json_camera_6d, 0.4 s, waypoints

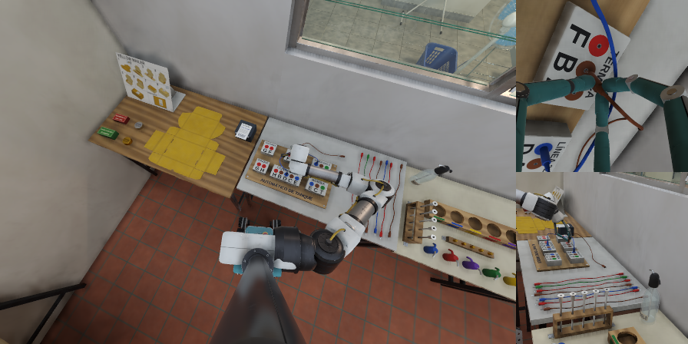R 242 -120 1130, 15 -10 98, 34 -93 -15, 7, tips 0 -15 200, 6 3 200, -7 4 200. Base. Camera 1107, 0 -36 -93
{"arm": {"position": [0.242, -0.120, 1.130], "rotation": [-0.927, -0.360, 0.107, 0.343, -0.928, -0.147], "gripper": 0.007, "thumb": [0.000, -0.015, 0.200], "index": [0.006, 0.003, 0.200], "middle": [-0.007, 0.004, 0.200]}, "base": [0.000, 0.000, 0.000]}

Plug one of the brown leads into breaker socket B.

{"arm": {"position": [0.242, -0.118, 1.135], "rotation": [-0.927, -0.360, 0.107, 0.343, -0.928, -0.147], "gripper": 0.000, "thumb": [0.000, -0.010, 0.198], "index": [0.005, 0.000, 0.199], "middle": [-0.004, -0.001, 0.199]}, "base": [0.000, 0.000, 0.000]}
